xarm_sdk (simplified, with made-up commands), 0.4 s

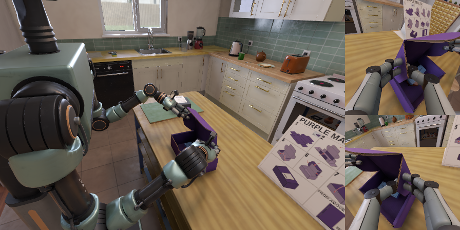R 531 -113 1019, 67 59 -45, 56 -80 -21, 0, tips 0 -9 145, 12 8 146, -12 8 146. L 537 119 1019, 64 -62 -45, -60 -77 21, 0, tips 0 8 146, 12 -8 146, -12 -9 146. Base. Camera 205 -537 1473, 30 80 -52, 94 -34 3
right.set_servo_cartesian([531.4, -113.3, 1018.7, -155.1, -60.5, 13.0])
right.set_gripper_position(0)
right.move_thumb(0.0, -9.2, 145.2)
right.move_index(11.5, 7.5, 146.4)
right.move_middle(-11.5, 8.1, 146.0)
left.set_servo_cartesian([537.2, 118.8, 1019.3, 155.0, -60.3, -15.9])
left.set_gripper_position(0)
left.move_thumb(0.0, 8.0, 145.8)
left.move_index(11.5, -7.6, 146.2)
left.move_middle(-11.5, -9.2, 146.4)
base.move(0.0, 0.0, 0.0)

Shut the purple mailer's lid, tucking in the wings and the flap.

right.set_servo_cartesian([525.6, -96.6, 1013.3, -132.9, -60.9, -14.6])
right.move_thumb(0.0, 5.0, 138.0)
right.move_index(11.5, -3.8, 142.0)
right.move_middle(-11.5, -3.0, 141.6)
left.set_servo_cartesian([530.2, 101.9, 1013.8, 134.2, -60.8, 12.3])
left.move_thumb(0.0, -6.7, 138.5)
left.move_index(11.5, 3.8, 141.5)
left.move_middle(-11.5, 4.6, 140.8)
base.move(0.0, 0.1, 0.0)
